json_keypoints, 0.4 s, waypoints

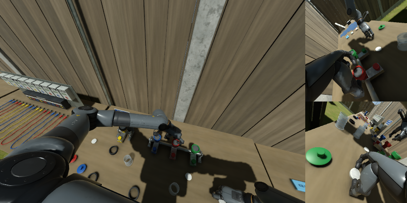R 277 -325 2, 2 3 -100, 20 98 3, 19, tips 17 21 107, 26 69 109, 6 44 74, -13 40 65. L 470 -18 127, -1 -3 -100, 1 100 -3, 31, tips 17 -14 109, 27 -77 109, 6 -44 71, -13 -41 63. Base. Camera 130 22 776, 70 21 -68, 29 -96 0
{"right": {"points": [275.2, -328.6, 121.7, 273.5, -344.3, 1.1, 281.3, -305.9, 2.4], "thumb": [17.4, 20.7, 107.4], "index": [26.0, 69.0, 108.7], "middle": [5.6, 43.9, 73.7], "ring": [-13.1, 39.9, 65.1]}, "left": {"points": [470.8, -14.3, 247.2, 470.2, 7.2, 126.5, 469.9, -43.5, 128.1], "thumb": [17.5, -13.7, 108.5], "index": [26.8, -77.3, 109.0], "middle": [5.6, -44.3, 71.1], "ring": [-13.3, -41.0, 62.9]}, "base": [0.0, 0.0, 0.000]}

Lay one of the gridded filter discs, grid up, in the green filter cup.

{"right": {"points": [274.7, -327.9, 124.5, 274.6, -335.9, 4.2, 279.3, -313.0, 5.0], "thumb": [17.4, 23.9, 106.7], "index": [26.0, 64.8, 107.8], "middle": [5.6, 43.9, 69.4], "ring": [-13.1, 39.9, 60.8]}, "left": {"points": [428.6, 78.9, 245.7, 427.1, 99.8, 125.0, 430.0, 50.1, 126.6], "thumb": [17.5, -14.7, 107.7], "index": [27.1, -77.6, 109.0], "middle": [5.6, -44.0, 74.4], "ring": [-13.3, -40.2, 65.7]}, "base": [0.0, 0.0, 0.001]}
